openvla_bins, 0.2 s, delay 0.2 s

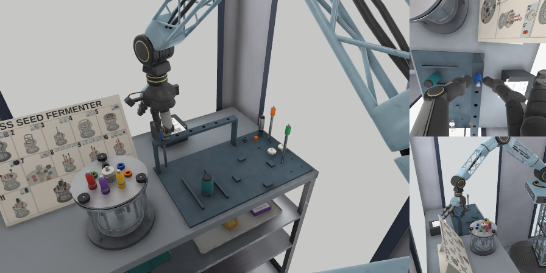R -140 -19 915, -2 79 61, -49 -54 69, 23, tips 0 -24 176, 30 123 158, 0 22 178, -30 124 157. Camera 690, -1 -82 -58

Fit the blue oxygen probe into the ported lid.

128 128 128 128 128 128 0 128 129 128 128 128 128 128 126 128 128 128 128
